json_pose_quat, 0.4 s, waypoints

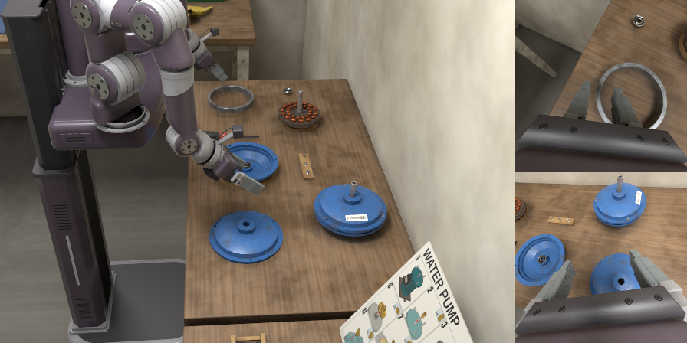R 357 -244 168, 67 25 -70, 35 -94 0, 94. L 315 462 69, 60 16 -78, 25 -97 -1, 38. Base. Camera 261 -1403 1080, 8 79 -61, 100 -9 2
{"right": {"position": [0.357, -0.244, 0.168], "rotation": [0.067, -0.907, -0.162, -0.383], "gripper": 0.094}, "left": {"position": [0.315, 0.462, 0.069], "rotation": [0.044, -0.937, -0.118, -0.327], "gripper": 0.038}, "base": [0.000, 0.000, 0.000]}

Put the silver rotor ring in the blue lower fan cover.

{"left": {"position": [0.328, 0.466, 0.022]}}
